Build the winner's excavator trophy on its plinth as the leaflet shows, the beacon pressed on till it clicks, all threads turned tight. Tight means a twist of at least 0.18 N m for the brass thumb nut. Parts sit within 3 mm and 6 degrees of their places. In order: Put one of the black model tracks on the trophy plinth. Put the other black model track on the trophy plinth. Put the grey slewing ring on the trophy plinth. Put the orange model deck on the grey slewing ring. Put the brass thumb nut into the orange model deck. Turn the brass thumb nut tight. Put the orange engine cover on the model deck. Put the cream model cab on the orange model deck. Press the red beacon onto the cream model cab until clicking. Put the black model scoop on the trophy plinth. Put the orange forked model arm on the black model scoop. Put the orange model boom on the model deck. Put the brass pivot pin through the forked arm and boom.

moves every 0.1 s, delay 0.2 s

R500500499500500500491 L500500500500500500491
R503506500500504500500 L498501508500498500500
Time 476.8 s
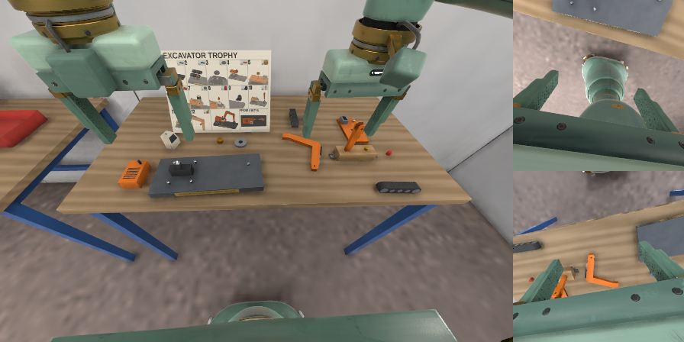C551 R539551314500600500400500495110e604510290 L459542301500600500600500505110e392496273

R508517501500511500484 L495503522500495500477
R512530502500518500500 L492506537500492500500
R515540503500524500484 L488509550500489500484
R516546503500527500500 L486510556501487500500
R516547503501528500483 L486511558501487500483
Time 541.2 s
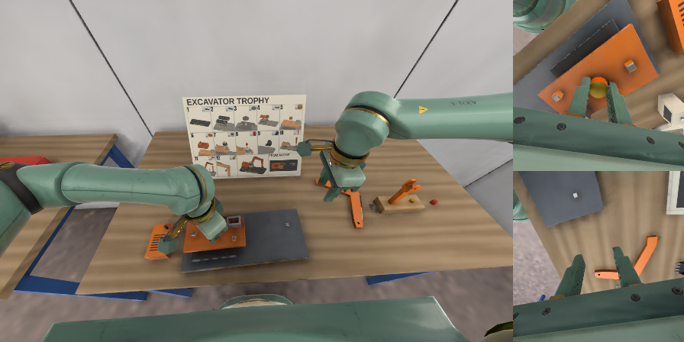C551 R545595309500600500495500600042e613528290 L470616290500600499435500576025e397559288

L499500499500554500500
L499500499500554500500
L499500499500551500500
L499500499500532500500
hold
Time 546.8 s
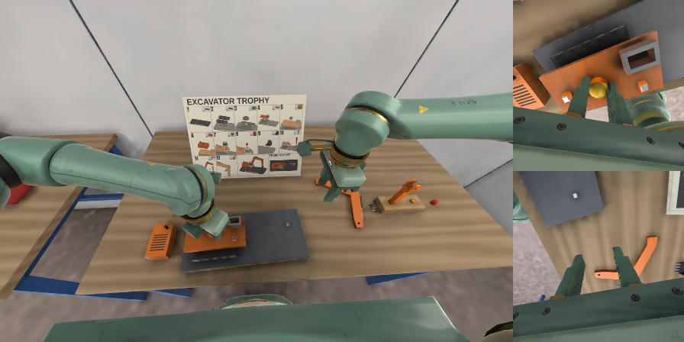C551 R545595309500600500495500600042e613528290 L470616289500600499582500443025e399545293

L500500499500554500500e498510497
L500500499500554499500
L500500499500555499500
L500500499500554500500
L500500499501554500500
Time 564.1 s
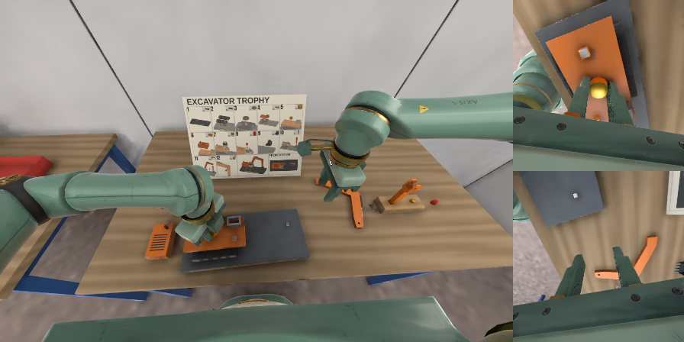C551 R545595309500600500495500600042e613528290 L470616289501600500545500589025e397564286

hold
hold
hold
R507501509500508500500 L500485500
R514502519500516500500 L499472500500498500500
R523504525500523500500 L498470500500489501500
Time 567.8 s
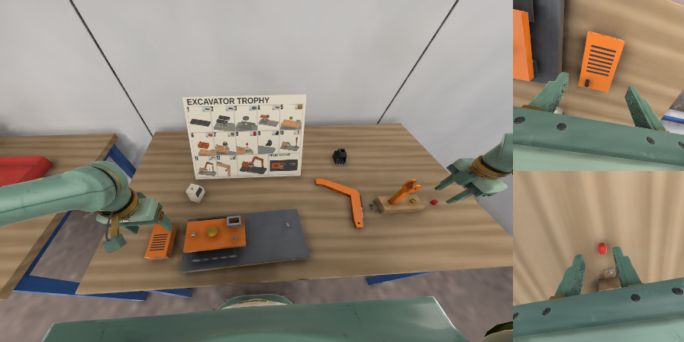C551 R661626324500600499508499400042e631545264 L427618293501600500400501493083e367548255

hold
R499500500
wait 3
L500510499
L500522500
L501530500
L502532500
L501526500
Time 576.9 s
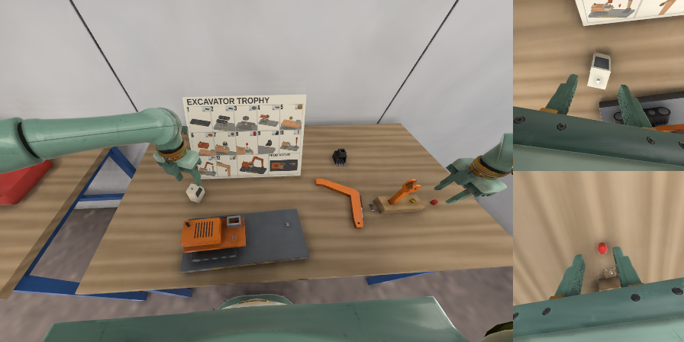C551 R661626324500600499508499400042e631545264 L445614331500600500596500471059e390540287

L500529499
L500524499
L500517499
L500508500
hold
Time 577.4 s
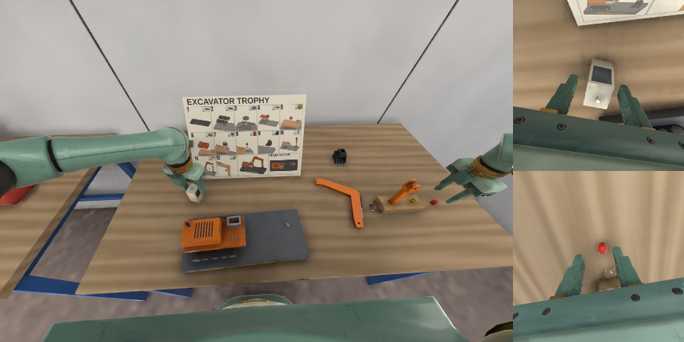C551 R661626324500600499508499400042e631545264 L445627331500600500596500471059e392548288

hold
L500499499500500500460
L500500499500500500460
L500500500500500500460
L500500500500500500490
L500500500500500500490
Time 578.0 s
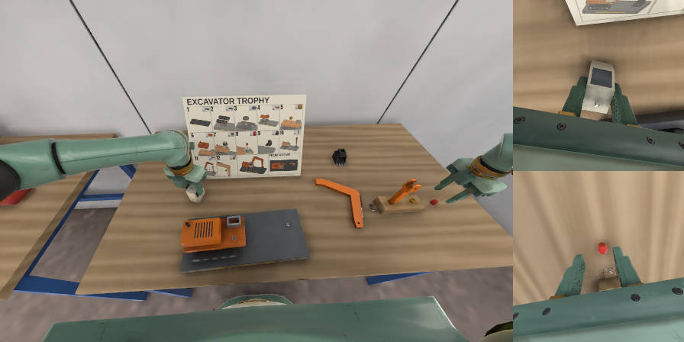C551 R661626324500600499508499400042e631545264 L445629331500600500596500471033e392549288

L500500500500500500490
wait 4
R498503497500497500500
R497507495501495500500
R497515495
R498522496500499500500
R499520498
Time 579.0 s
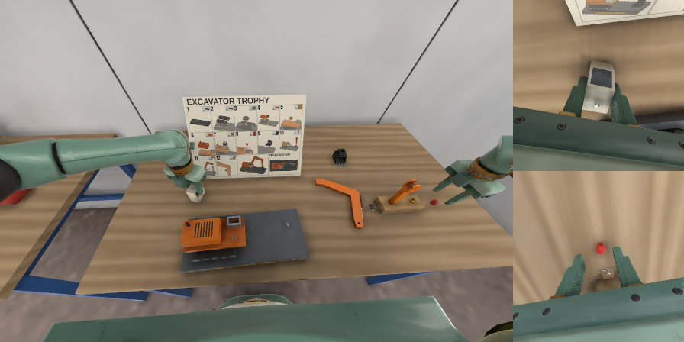C551 R660627323500600500512500401042e631545263 L445629331500600500596500471033e392549288

R500514500
R500507500
hold
hold
R500499499500500500460
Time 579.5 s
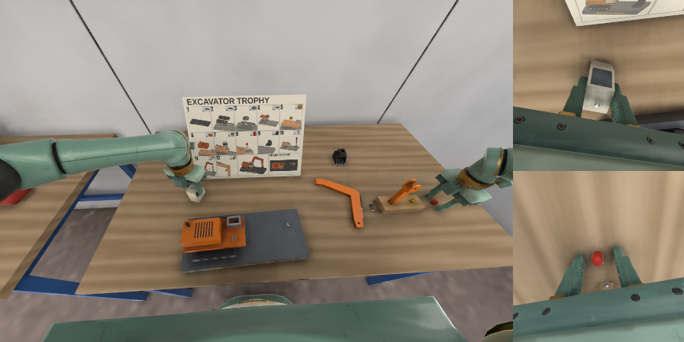C551 R659636322500600500513500401042e630549265 L445629331500600500596500471033e392549288

R500499499500500500460
R500500500500500500467
hold
hold
hold
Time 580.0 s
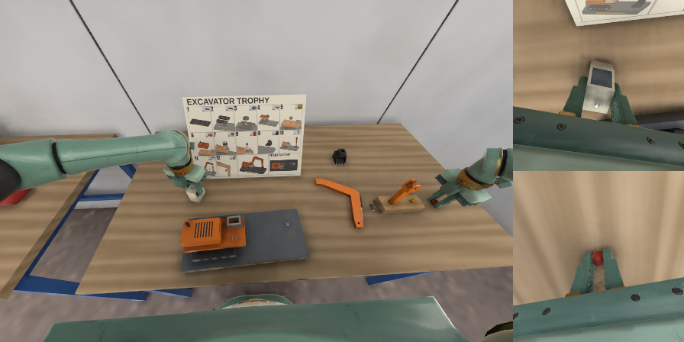C551 R659636322500600500513500401015e630549265 L445629331500600500596500471033e392549288

R500486500500497500500 L500484499500503500500
R499472502500492500500 L501467498500507500500
R494466506500483500500 L505452493500515500500
R487468512500474500500 L511446486500522500500
R479474517500470500500 L521449476500526500500
R473480519500469500500 L529458466499527500500
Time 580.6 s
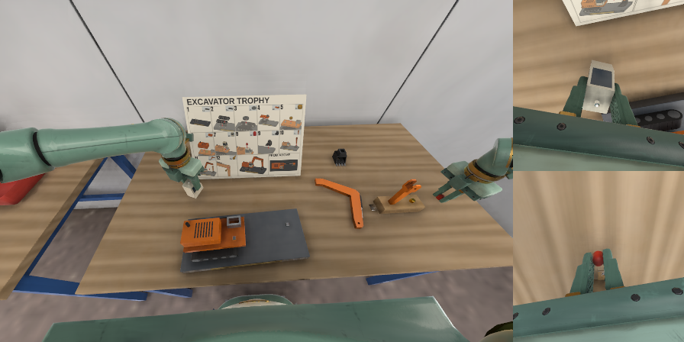C551 R658627323500600500527500404015e632545262 L446617330500600500592500460033e390543287

R469484518500468500500 L535468460499527501500
R466487515500469500500 L539476456499527501500
R464489513500469500500e497493507 L541484453499527500500
R462491510500469500500 L541489451499528500500
R461492507500469501500 L541494452500527500500
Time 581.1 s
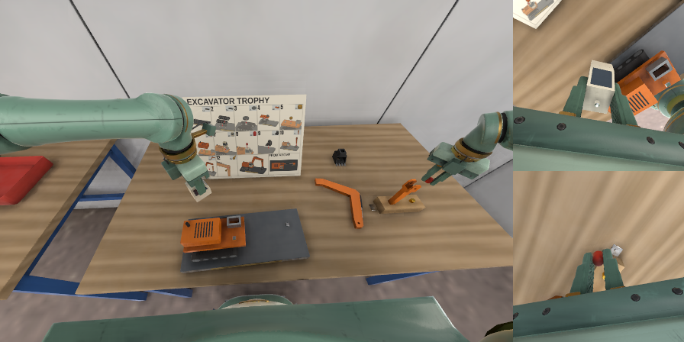C551 R643616333500600500576500435015e631541265 L462596312500600501562501421033e393531290

R461493505500469501500 L540499454500526500500
R461493502500469500500 L531509464499522500500e534512516
R460494500500469500500 L520517476499517499500
R460494497500469500500 L510513488500510499500
R460494494499469501500
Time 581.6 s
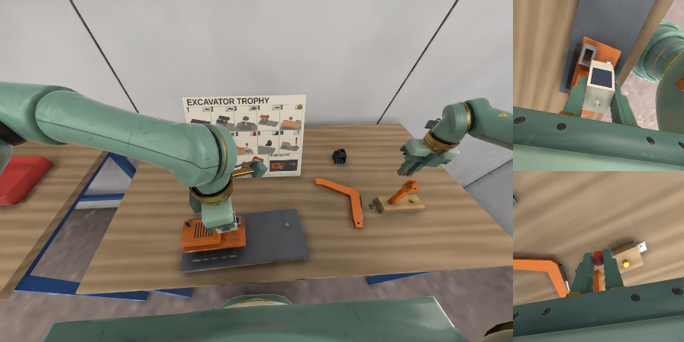C551 R622612337500600500599500489015e629539268 L482595288499600501518501402033e411530300

R461495492500468501500
R461495490500468500500
R462496487500469500500
R463496485499469500500
R464497482499469501500
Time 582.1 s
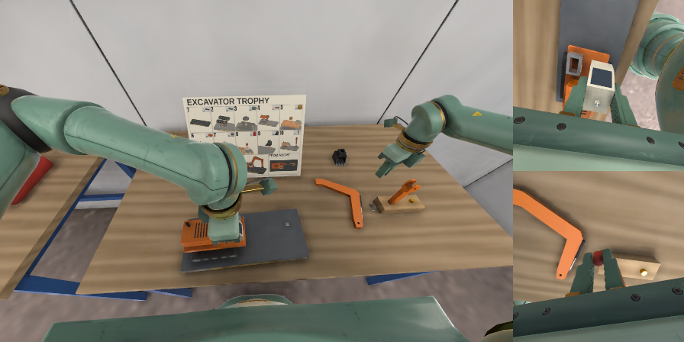C551 R601610334500600500588499547015e628538270 L485598285500600501510501400033e415534301

R466497480500469501500e497495505
R468498477500469500500
R469500475500470500500
R472503472499469500500
R476505471499470500500
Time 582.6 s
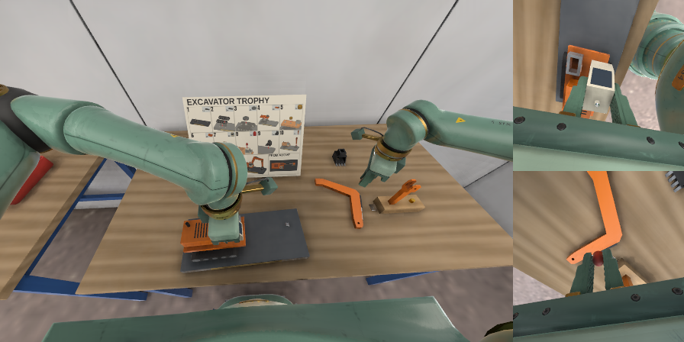C551 R582608324500600500546500589015e628536272 L485598285500600501510501400033e415534301

R484509476500475501500
R491513484500481501500
R496509492499489500500
R499503497
R500500499500500500500
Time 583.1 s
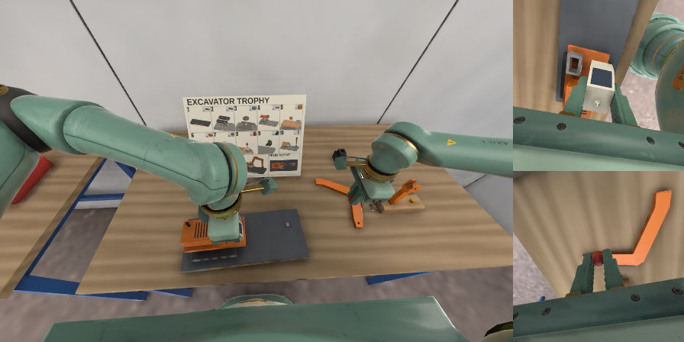C551 R570612311500600500498500600015e627537272 L485598285500600501510501400033e415534301

hold
L500500499
L499501501
L499504502499500500500
L499513501
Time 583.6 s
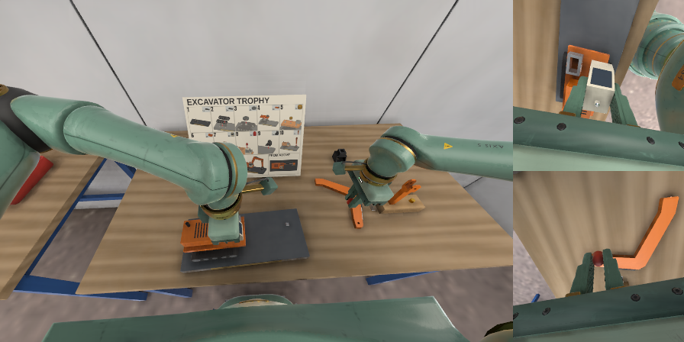C551 R570613310500600500495500600015e627538272 L485598285500600501510501400033e415534301

L499521500
L500518500
L500512500
L500505500
hold
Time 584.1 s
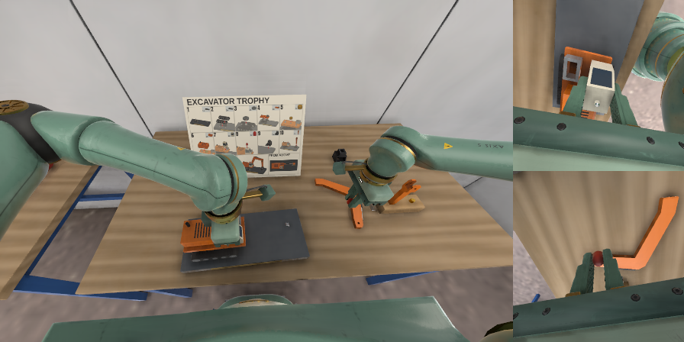C551 R570613310500600500495500600015e627538272 L485605286500600499510500400033e414540301

hold
L500504500
L499508500500500500511
hold
L500501500
